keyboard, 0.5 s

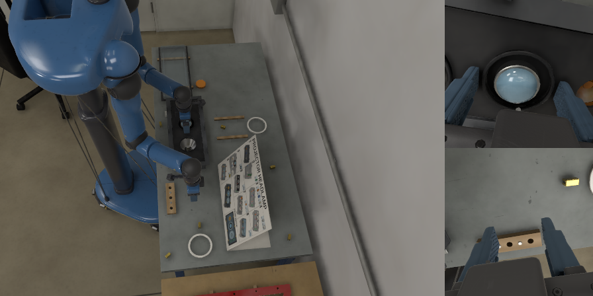R -44 1444 633, 1 100 -1, 13 -1 -99, 54. L -96 1505 1036, 4 100 2, -12 -1 99, 93. Base. Camera 1587, 5 86 51, 100 -6 0

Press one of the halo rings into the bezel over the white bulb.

R> d13 f38 s69 L> d9 r39 w43 q4 x21
